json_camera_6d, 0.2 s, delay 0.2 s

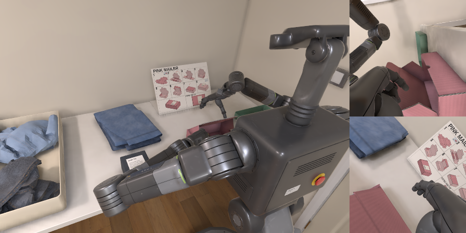R 198 -20 1099, 3 86 51, -70 -35 62, 96, tips 15 -28 114, 21 121 114, 4 122 115, -13 123 112, -29 118 91. L 121 102 1030, 1 -14 99, -98 21 4, 40, tips 15 -8 124, 15 -82 125, 6 -43 72, -10 -41 63, -22 -40 56. Base. Camera 791, 5 -82 -57
{"right": {"position": [0.198, -0.020, 1.099], "rotation": [-0.713, 0.373, -0.593, -0.700, -0.347, 0.624], "gripper": 0.096, "thumb": [0.015, -0.028, 0.114], "index": [0.021, 0.121, 0.114], "middle": [0.004, 0.122, 0.115], "ring": [-0.013, 0.123, 0.112], "little": [-0.029, 0.118, 0.091]}, "left": {"position": [0.121, 0.102, 1.030], "rotation": [0.211, 0.968, 0.133, -0.977, 0.208, 0.036], "gripper": 0.040, "thumb": [0.015, -0.008, 0.124], "index": [0.015, -0.082, 0.125], "middle": [0.006, -0.043, 0.072], "ring": [-0.010, -0.041, 0.063], "little": [-0.022, -0.040, 0.056]}, "base": [0.000, 0.000, 0.000]}

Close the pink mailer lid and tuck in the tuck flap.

{"right": {"position": [0.201, -0.004, 1.097], "rotation": [-0.714, 0.373, -0.593, -0.700, -0.347, 0.624], "gripper": 0.096, "thumb": [0.015, -0.028, 0.113], "index": [0.021, 0.121, 0.114], "middle": [0.004, 0.122, 0.115], "ring": [-0.013, 0.123, 0.111], "little": [-0.028, 0.118, 0.091]}, "left": {"position": [0.096, 0.104, 1.012], "rotation": [0.383, 0.920, -0.083, -0.924, 0.380, -0.050], "gripper": 0.040, "thumb": [0.015, -0.008, 0.124], "index": [0.015, -0.084, 0.125], "middle": [0.006, -0.044, 0.073], "ring": [-0.010, -0.041, 0.065], "little": [-0.022, -0.040, 0.059]}, "base": [0.000, 0.000, 0.000]}
